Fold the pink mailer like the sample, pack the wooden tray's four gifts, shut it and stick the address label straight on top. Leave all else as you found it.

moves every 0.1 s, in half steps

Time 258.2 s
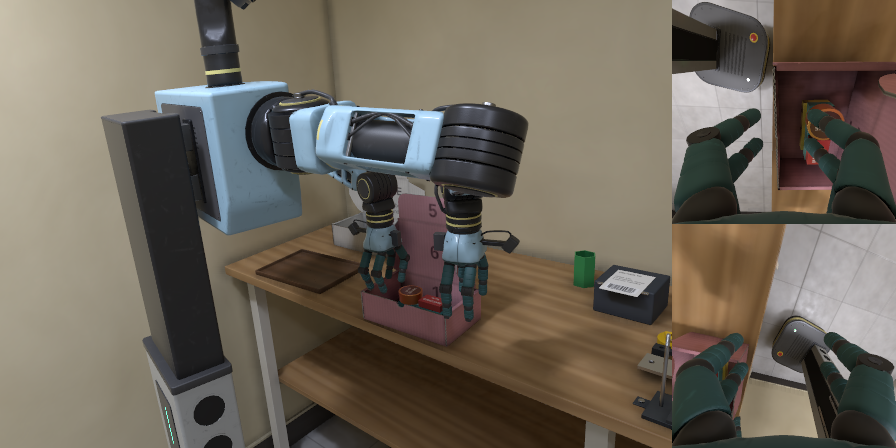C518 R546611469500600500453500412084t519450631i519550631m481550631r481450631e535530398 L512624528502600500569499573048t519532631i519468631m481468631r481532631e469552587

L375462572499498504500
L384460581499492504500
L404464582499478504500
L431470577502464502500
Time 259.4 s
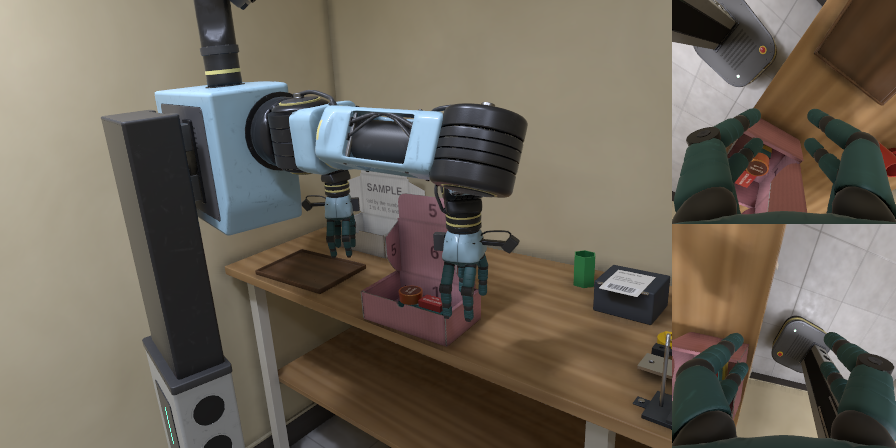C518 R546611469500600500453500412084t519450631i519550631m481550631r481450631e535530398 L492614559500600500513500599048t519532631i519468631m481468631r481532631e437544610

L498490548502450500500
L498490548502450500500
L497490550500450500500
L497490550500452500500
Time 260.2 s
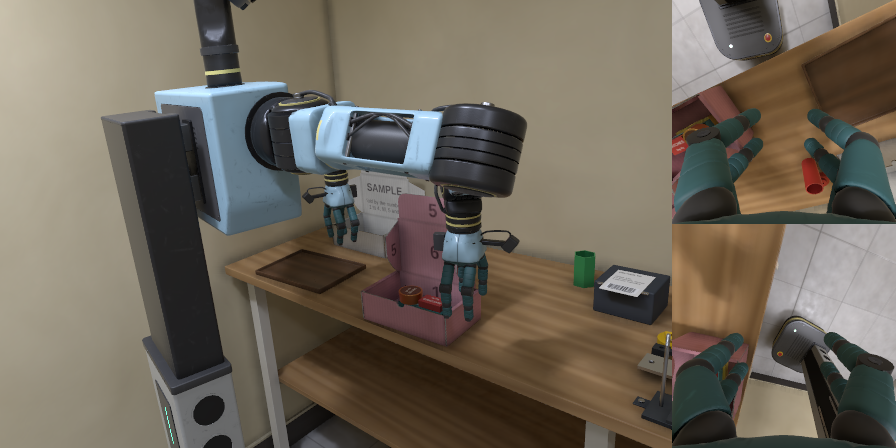C518 R546611469500600500453500412084t519450631i519550631m481550631r481450631e535530398 L491611573500600500465500593048t519532631i519468631m481468631r481532631e427541612

hold
hold
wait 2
R498486518500502500500t500505500i500495500m500495500r500506500 L509506507493488495500t500495500i500505500m500505500r500495500
R499470540500504500500 L520510517483478490500
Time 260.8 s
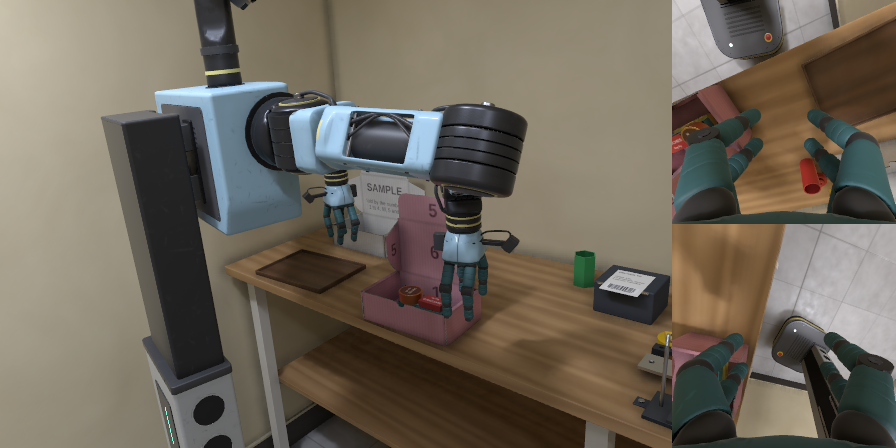C518 R546610469500600500453500412082t519451631i519549631m481550631r481451631e535530398 L492611574500600499462501592046t519531631i519469631m481469631r481531631e427541612

R499448568500508500500t500505500m500495500 L527516524474468486500i500505500r500495500
R500432591500510500500t500505500i500495500m500495500r500505500 L530516528472466484500t500495500i500505500m500504500r500495500
R498424601500510500500t500505500i500495500m500495500r500506500 L530518528470464484500i500505500m500504500r500495500
R498424603500510500500t500505500i500495500m500495500 L530518528470464482500t500496500i500505500m500504500r500495500
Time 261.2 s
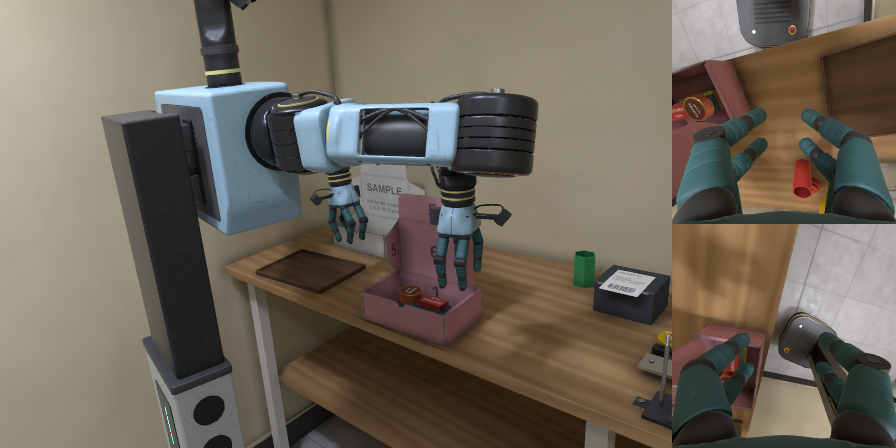C518 R547601482500600499449499414070t519458631i519543631m481543631r481458631e543527409 L497614577509598485446518582034t519525631i519475631m481474631r481525631e422542612

R496424600502510500500t500505500i500495500m500495500r500505500 L535520525468466482500t500496500i500505500m500504500r500495500
R497424598502510500500t500505500i500495500m500495500r500505500e536462590 L545520522468468482500t500496500i500505500m500504500r500495500
R499424597502510500500t500505500i500495500m500495500r500505500 L573524514464474479500t500496500i500505500m500504500r500495500
R499424597502510500500t500505500i500495500m500495500r500505500 L600526506463480477500t500496500i500505500m500504500r500495500
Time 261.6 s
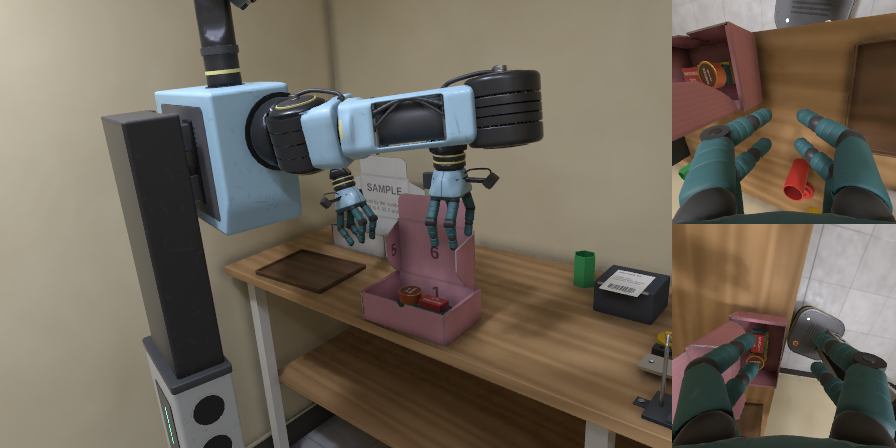C518 R547588499500600499444499417058t519464631i519538631m481538631r481463631e549521424 L505617581523592470435538566024t519520631i519480631m481479631r481519631e420544611

R500426601502510500500t500505500i500495500m500495500r500505500 L625524499463492475500t500496500i500505500m500504500r500495500e579548480
R500432603502512500500t500505500i500495500m500495500r500505500 L635524488467502475500t500496500i500505500m500504500r500495500e601552471
R497446609500512500500t500505500i500495500m500495500r500505500 L627538469474508480500t500496500i500505500m500504500r500495500
R493460614500512500500t500505500i500495500m500495500r500505500 L612556447482506483500t500496500i500505500m500504500r500495500
